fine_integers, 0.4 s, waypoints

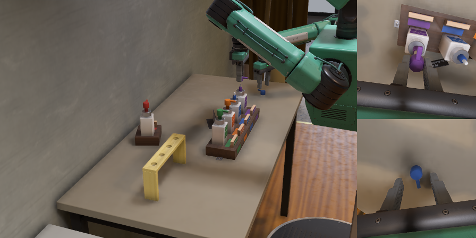R 447 -427 52, 0 -1 -100, 40 92 0, 46. L 465 -113 193, 0 0 -100, -8 100 0, 23. Base. Camera -105 1645 867, 40 -81 -43, -90 -43 -3
44702,-42689,5181,6427,30698,-84,4602,46516,-11253,19286,-1285,31379,13,2302,0,0,0

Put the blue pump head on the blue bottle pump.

44652,-42672,2002,6425,30701,-87,4602,46171,-11361,18582,-1088,31406,35,0,-2,0,-3
